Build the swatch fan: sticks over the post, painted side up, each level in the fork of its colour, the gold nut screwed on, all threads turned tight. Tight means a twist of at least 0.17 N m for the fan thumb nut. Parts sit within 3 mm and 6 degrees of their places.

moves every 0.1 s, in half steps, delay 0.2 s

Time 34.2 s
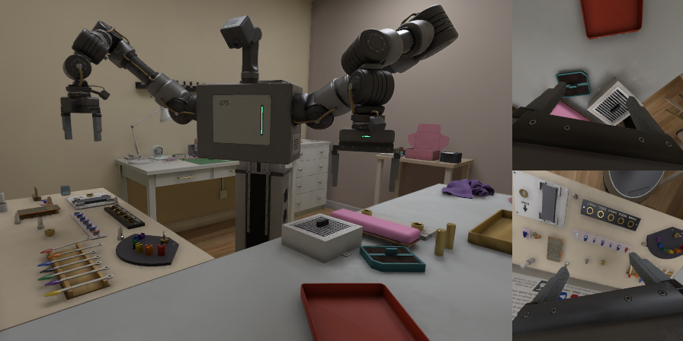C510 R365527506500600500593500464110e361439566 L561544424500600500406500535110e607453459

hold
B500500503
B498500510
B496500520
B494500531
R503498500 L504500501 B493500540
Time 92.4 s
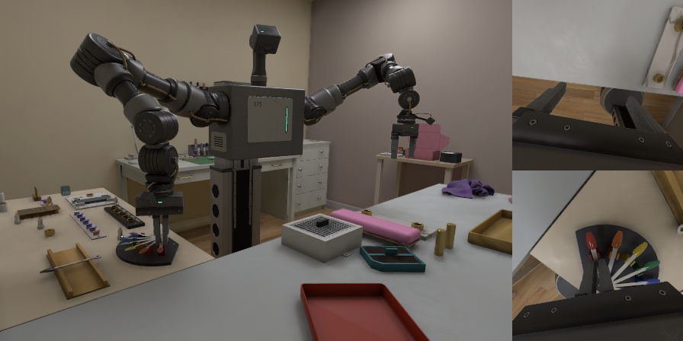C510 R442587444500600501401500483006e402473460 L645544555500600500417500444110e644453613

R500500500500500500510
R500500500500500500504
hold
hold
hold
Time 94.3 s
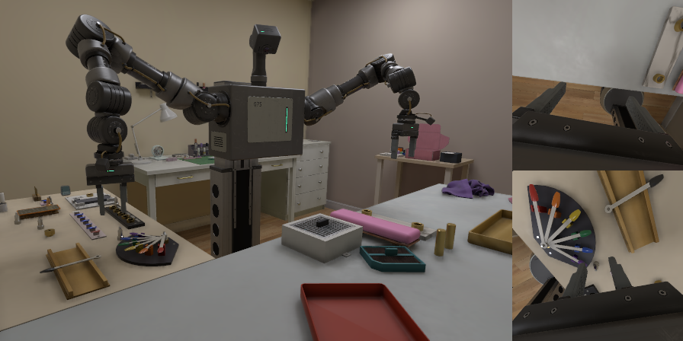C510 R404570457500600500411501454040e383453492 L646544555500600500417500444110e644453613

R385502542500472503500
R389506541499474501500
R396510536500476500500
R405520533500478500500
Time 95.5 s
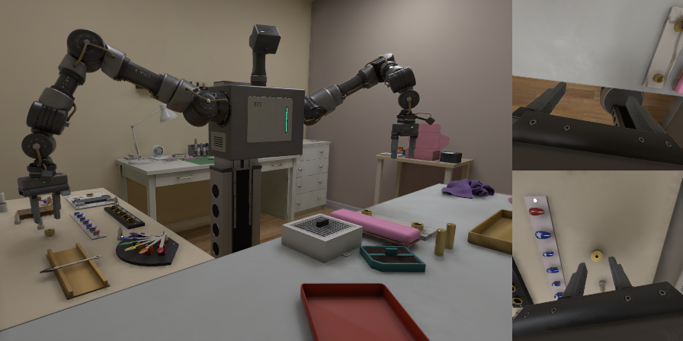C510 R352582474500600500438500422040e374460504 L645544555500600500417500444110e644453613

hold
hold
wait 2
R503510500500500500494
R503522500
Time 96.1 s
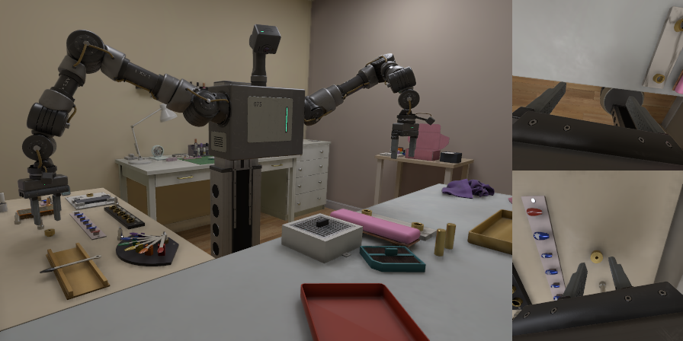C510 R352583474500600500437500422040e374461504 L645544555500600500417500444110e644453613

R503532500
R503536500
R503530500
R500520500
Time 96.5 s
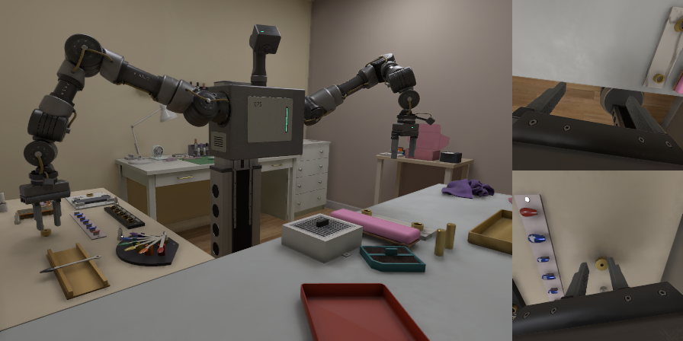C510 R352589474500600500438500422034e373464502 L645544555500600500417500444110e644453613

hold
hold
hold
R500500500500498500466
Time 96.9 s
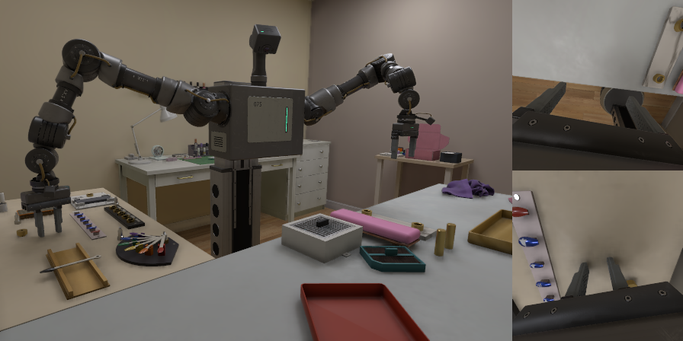C510 R352592474500600500437500422034e372467501 L645544555500600500417500444110e644453613

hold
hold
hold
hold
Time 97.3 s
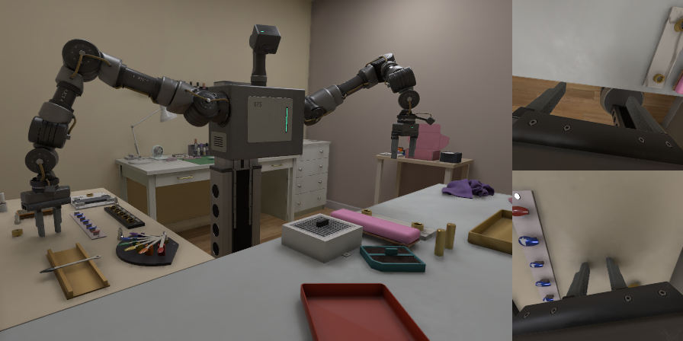C510 R352592474500600500438500421024e372467500 L645544555500600500417500444110e644453613

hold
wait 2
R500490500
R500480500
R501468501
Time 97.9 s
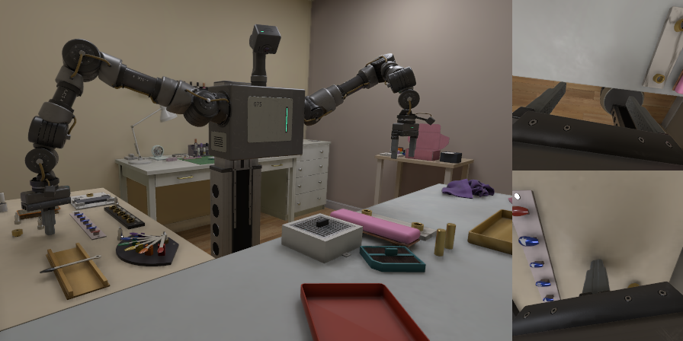C510 R352592474500600500438500421000e372467500 L645544555500600500417500444110e644453613

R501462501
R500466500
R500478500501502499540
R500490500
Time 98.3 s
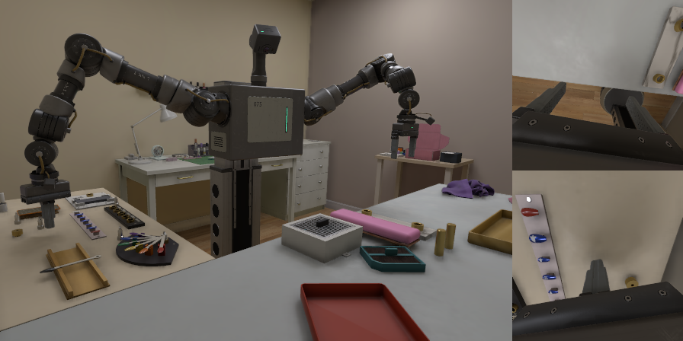C510 R353586474500600500438500421000e373462502 L645544555500600500417500444110e644453613

R500498500500500500500
hold
hold
hold
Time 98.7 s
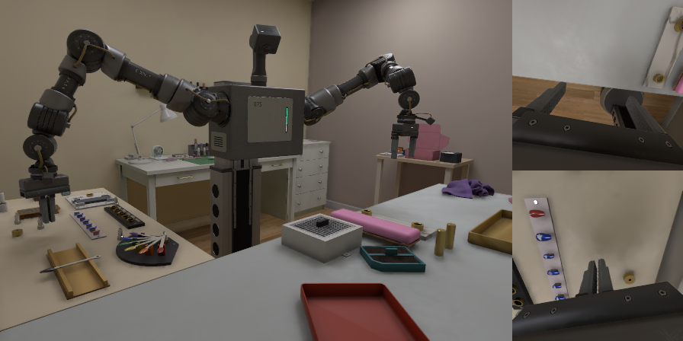C510 R353583474500600500438500422012e374460503 L645544555500600500417500444110e644453613

hold
hold
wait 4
R500488500
R494478500
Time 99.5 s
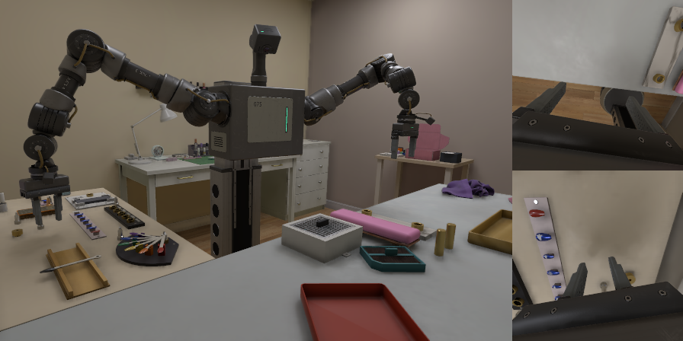C510 R353583474500600500438500422040e374460503 L646544555500600500417500444110e644453613

R473472499
R448474500500502500500
R424486499
R414500498500502500500
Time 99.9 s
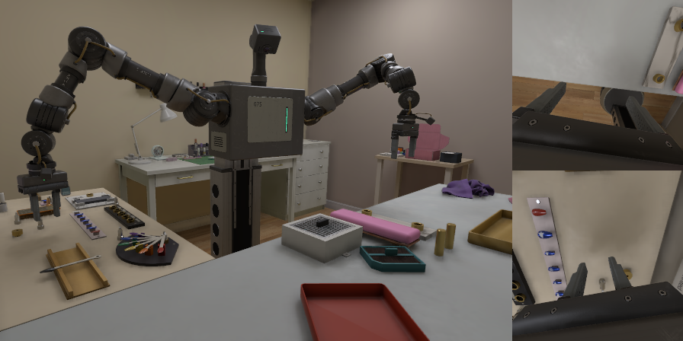C510 R352581474500600500438500422040e375458504 L645544555500600500417500444110e644453613

R422516498
R443526498500502500500
R470526499
R489518500
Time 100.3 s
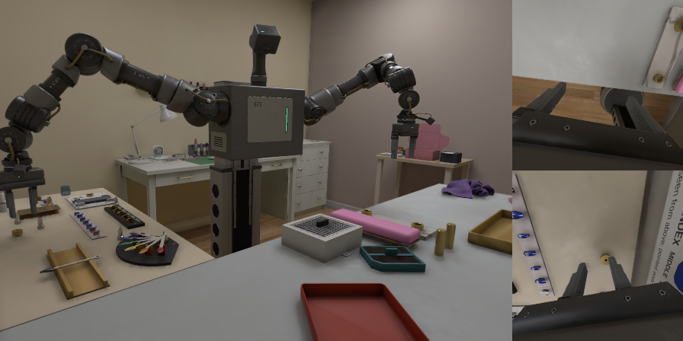C510 R334579474500600500437500423040e373464503 L645544555500600500417500444110e644453613

R499510501
hold
hold
hold
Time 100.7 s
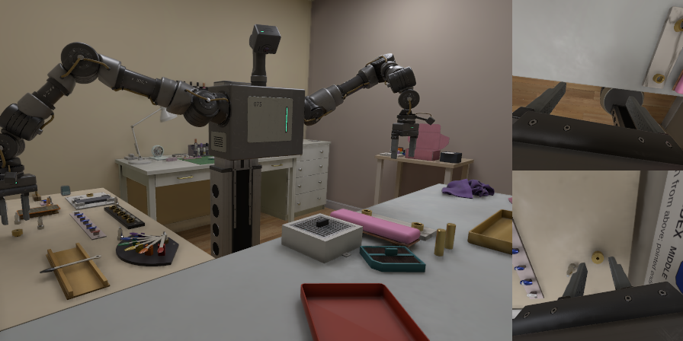C510 R330583473500600500436500423040e371469501 L645544555500600500417500444110e644453613

hold
R500510500501500501494
R500520500
R500532500
R500536500e490528502
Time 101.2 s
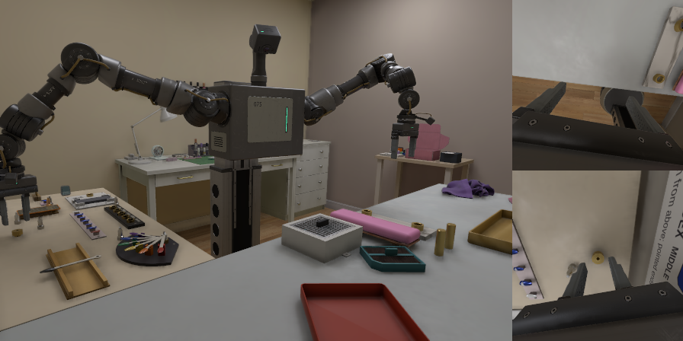C510 R330584474500600500436500423040e371470501 L646544555500600500417500444110e644453613

R501530499e492524503
R500518500e496516499
R501510501e499508499
Re500502500
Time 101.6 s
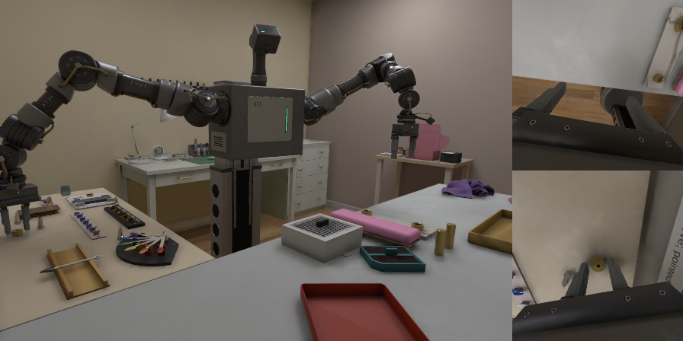C510 R330591473500600501436500423034e369475500 L645544555500600500417500444110e644453613

R500500500
R500500500500500500466
hold
hold
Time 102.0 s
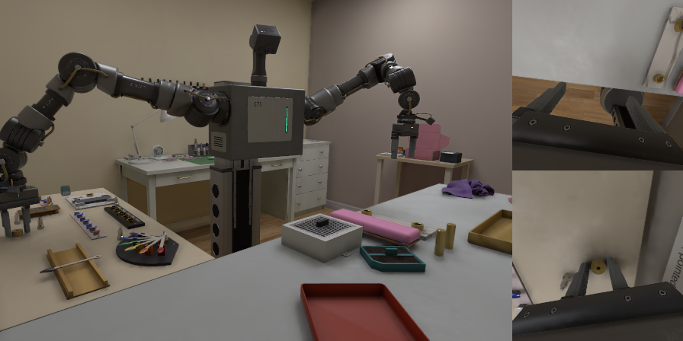C510 R330592473500600501436500423034e369476500 L646544555500600500417500444110e644453613

hold
hold
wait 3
R499486501
R500470500
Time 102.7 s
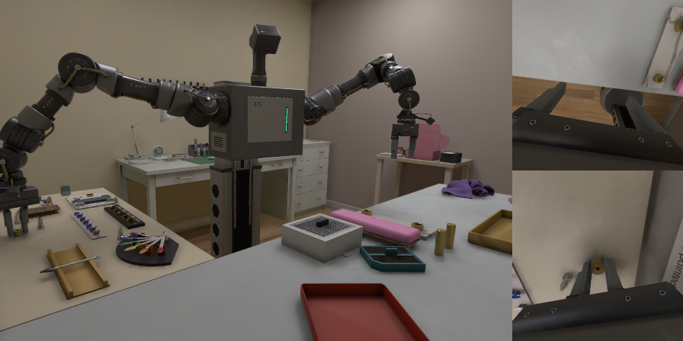C510 R330593473500600501436500423024e369476500 L645544555500600500417500444110e644453613

R506446500500498500500
R518424498500494500500
R545414493499482499500
R573420490499472499500
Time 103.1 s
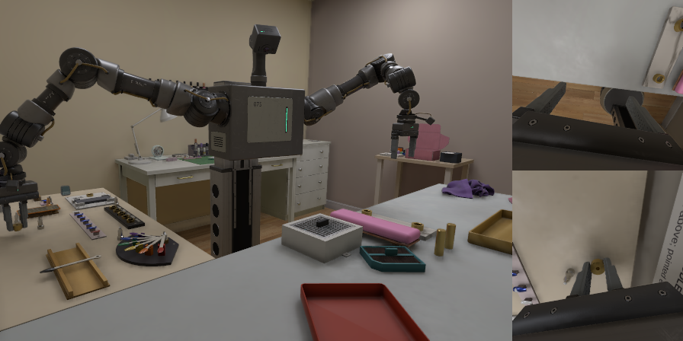C510 R330586473500600501437500423024e370471501 L645544555500600500417500444110e644453613

R597438485500464500500
R609458482501458499500
R614476482501454499500
R617490482500454497500
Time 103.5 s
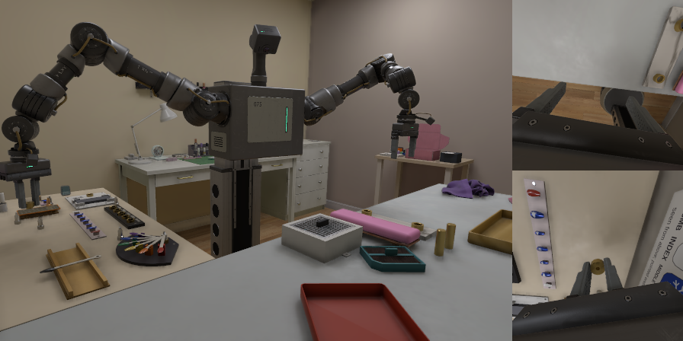C510 R344570472499600500452499412024e378453504 L646544555500600500417500444110e644453613

R620496482500454497500
R618498483501454499500
R618500483500454500500
R618500480499454499500
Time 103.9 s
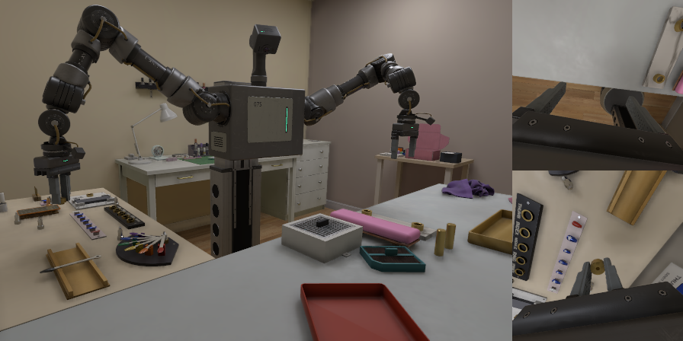C510 R370567468500600500485500401024e386444501 L645544555500600500417500444110e644453613

R618500480500454497500
R616500483501456499500
R614502485500456500500
R611504485499458499500
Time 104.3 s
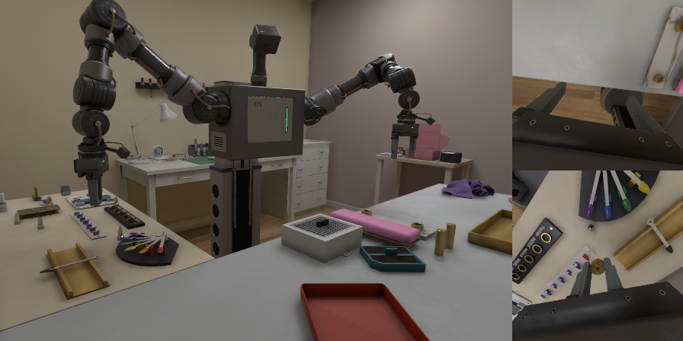C510 R395566464500600500519500402024e393441494 L646544555500600500417500444110e644453613

R601508484500460497500
R594512485501462499500
R585518487500468500500
R575522488499472499500
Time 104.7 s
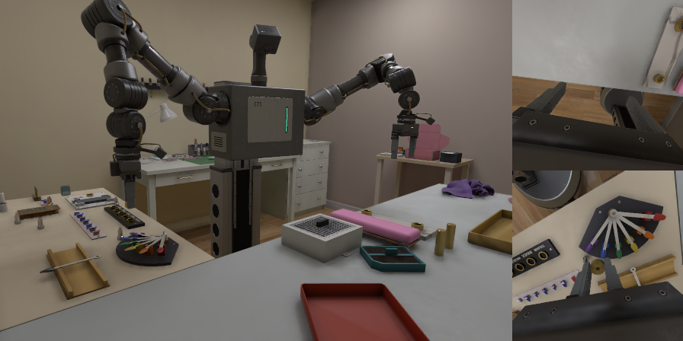C510 R417567462500600500546500411024e400442483 L646544555500600500417500444110e644453613

R561528492500476497500
R545534493500482497500
R528538494499490499500
R517536497500494500500
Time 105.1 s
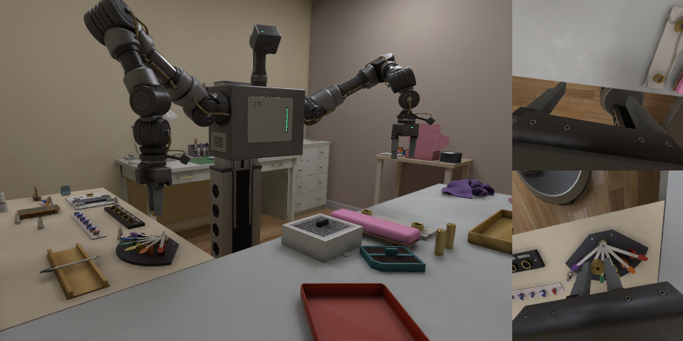C510 R435572459500600500567500426024e408448471 L646544555500600500417500444110e644453613

R507528498
R503520500
R501510501
R499504501
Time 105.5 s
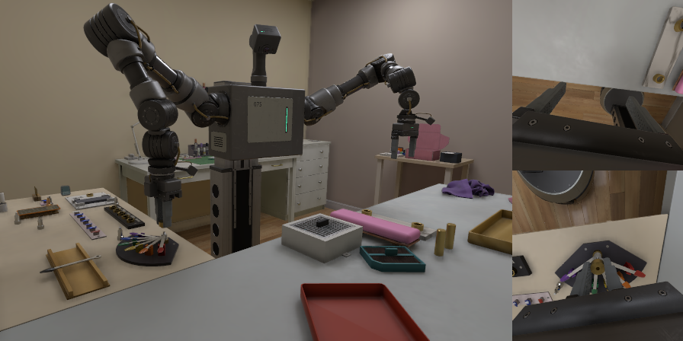C510 R440580458500600500571500430024e411455464 L645544555500600500417500444110e644453613

hold
hold
hold
hold
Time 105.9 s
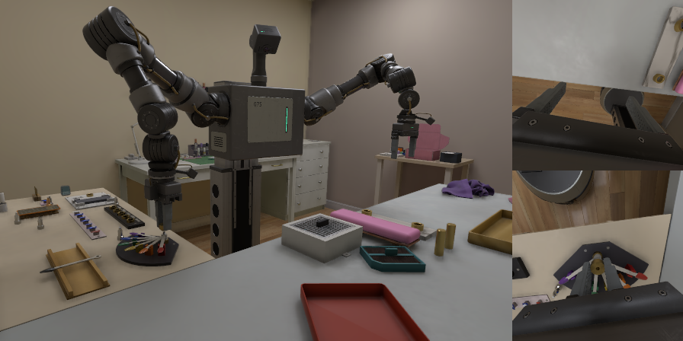C510 R440581459500600500571500430024e410456463 L646544555500600500417500444110e644453613

hold
R500500500
R500502500
R500504500
R500506500
R500506500
R500504500
R500504500
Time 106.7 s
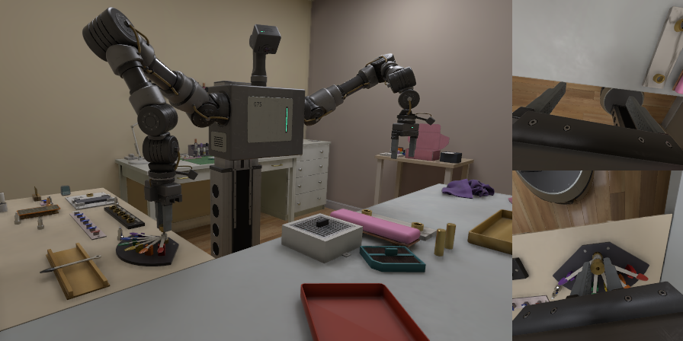C510 R440582458500600500571500430024e410457463 L646544555500600500417500444110e644453613

R501506501
R500506500e508502494
R500504500
R500504500
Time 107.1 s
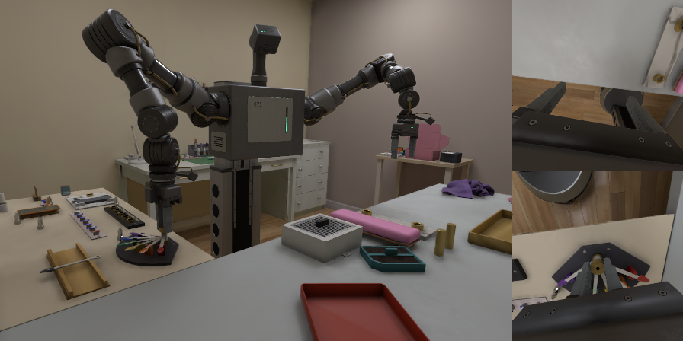C510 R440583459500600500571500430024e411458462 L646544555500600500417500444110e644453613

R500500500
hold
hold
hold
hold
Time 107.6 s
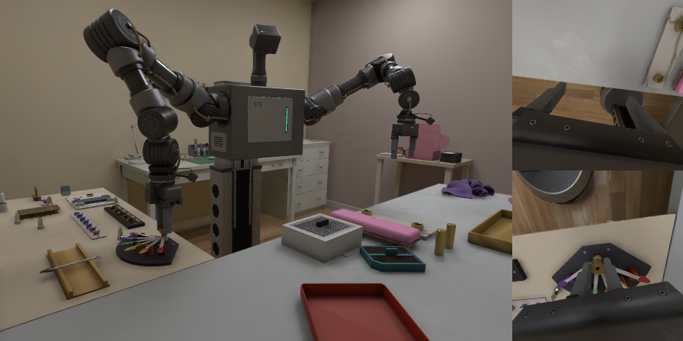C510 R440584459500600500571500430024e412458461 L645544555500600500417500444110e644453613

hold
R501500499499510499500
R501500499499538499500
R501500499499568499500
R500502500499588499500
R500502500499598501500
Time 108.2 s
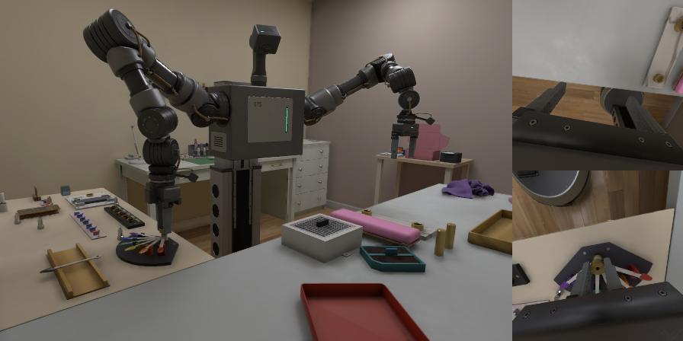C510 R440584459500600500562500422024e411458461 L645544555500600500417500444110e644453613

R500502500499600501500
R500502500499600499500
R500500500499602499500
R500500500500602500500
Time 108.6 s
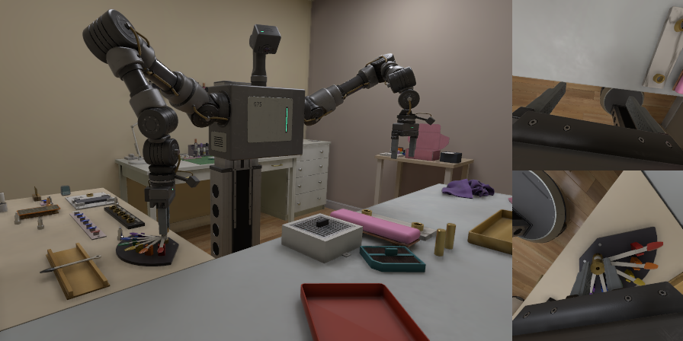C510 R440584458500600500498500400024e411459461 L646544555500600500417500444110e644453613

R500500500500600500500
R501500501500600500500
R501502501500600500500
R501502501500600500500
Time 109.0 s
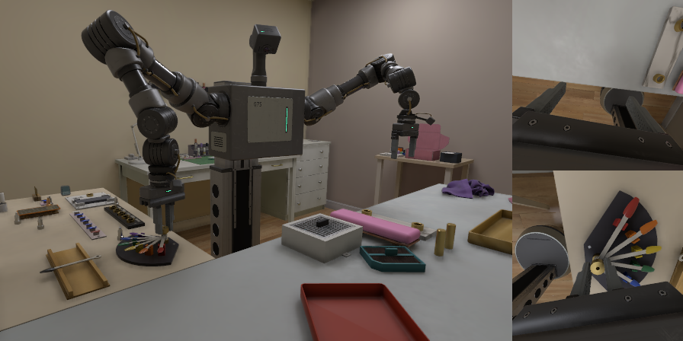C510 R440584458500600500430500428024e410459462 L645544555500600500417500444110e644453613

R501500501500600500500
R501500501500600500500
R503502503500602500500
R503502503500600500500
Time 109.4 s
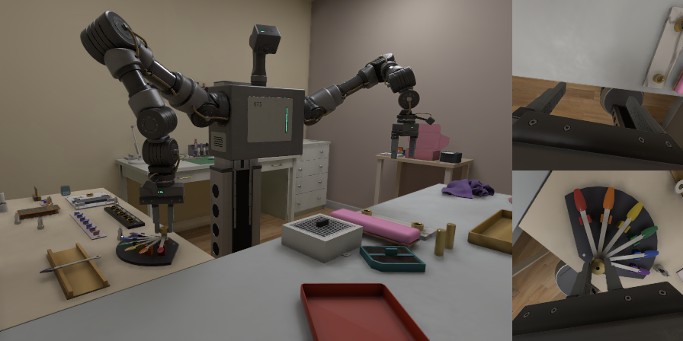C510 R440584458500600500400500495024e409459462 L645544555500600500417500444110e644453613

R503500503500598500500
R503500503500600500500
R503500503500600500500
R503500503500598500500
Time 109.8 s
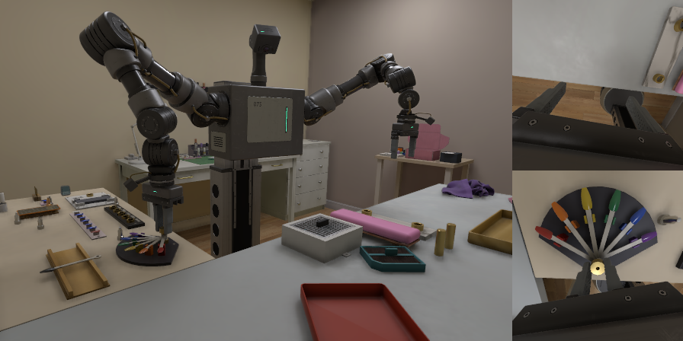C510 R439584458500600500423500564024e409460462 L645544555500600500417500444110e644453613

R504500501500600500500
R504500501500602500500
R504502501500602500500
R504500501500600500500
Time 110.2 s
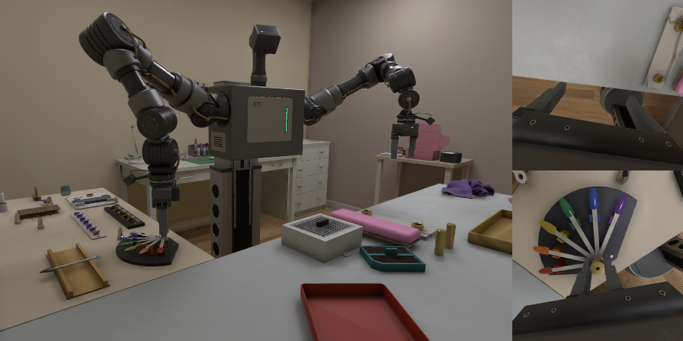C510 R439584458500600500487500599024e408460462 L645544555500600500417500444110e644453613

R503500500500600500500
R503500500500600500500
R504502498500598500500
R504502498500590500500
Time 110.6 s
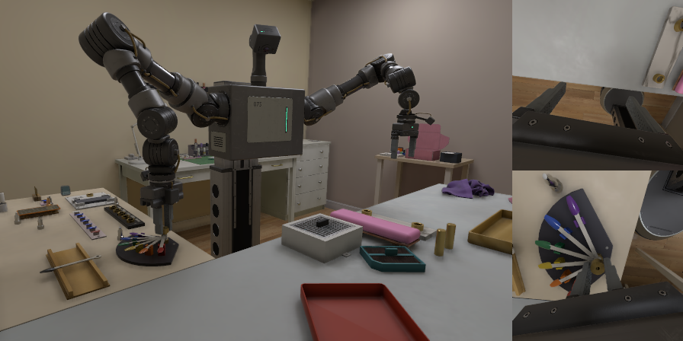C510 R439584459500600500559500581024e408460462 L645544555500600500417500444110e644453613

R504500498499578499500
R504500498499560499500
R501502499500542500500
R501502499500524500500
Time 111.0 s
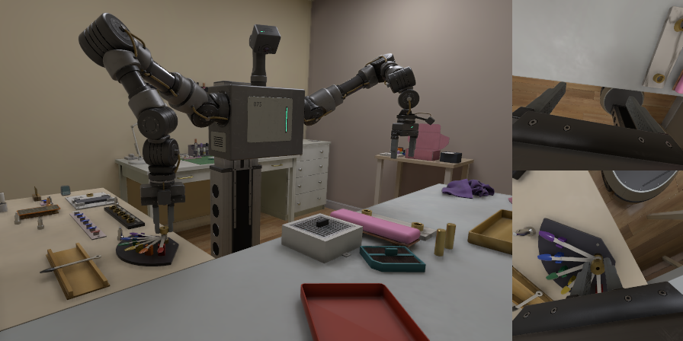C510 R439584459500600500596500528024e408461462 L645544555500600500417500444110e644453613

hold
hold
R500500500500500500500
hold
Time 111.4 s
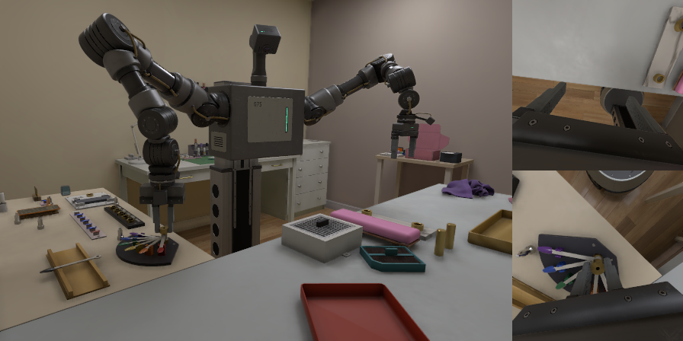C510 R439584459500600500600500507024e408461462 L645544555500600500417500444110e644453613

hold
hold
R500500500500500500510
R500500500500500500508
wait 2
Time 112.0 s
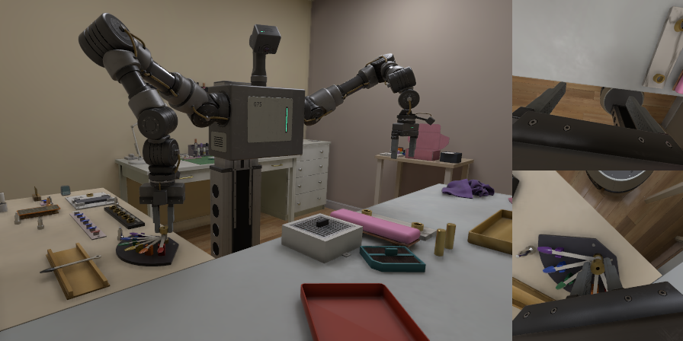C510 R439584459500600500600500507028e408461462 L645544555500600500417500444110e644453613

R500500500500498500500
R500500497500486500500
R500502497500470500500
R500502500500440500500
